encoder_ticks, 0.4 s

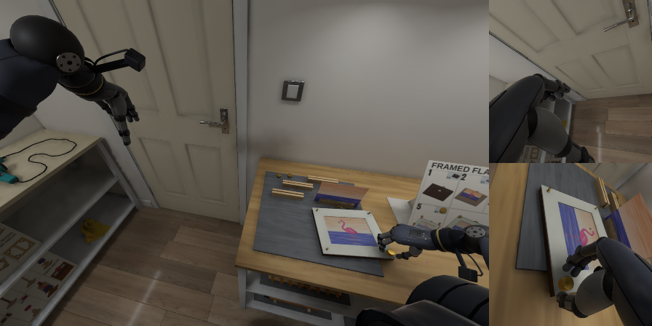R joints -48 47 45 87 99 -67 -79, 243 -578 48, 0 -1 -100, 81 58 0, 31, tips 15 24 124, 24 70 126, 6 70 125, -10 41 65, -21 39 59. L joints 92 32 -63 93 61 -97 51, 609 142 441, 0 0 -100, -100 0 0, 96, tips 15 12 123, 21 -106 124, 4 -106 125, -13 -107 122, -28 -104 102. Torso joints 768. Base. Camera 130 -24 687, 72 -21 -66, -28 -96 0
1505,2577,2564,3044,3176,1281,1152,31,15,24,124,24,70,126,6,70,125,-10,41,65,-21,39,59,3095,2417,1337,3103,2743,940,2634,96,15,12,123,21,-106,124,4,-106,125,-13,-107,122,-28,-104,102,768,0,0,2048

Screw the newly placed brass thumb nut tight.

1647,2770,2342,2870,3245,1017,669,31,15,24,124,24,70,126,6,70,126,-10,40,66,-21,39,59,3096,2417,1337,3102,2744,939,2633,96,15,12,123,21,-106,124,4,-106,125,-13,-107,122,-28,-104,102,767,0,0,2048
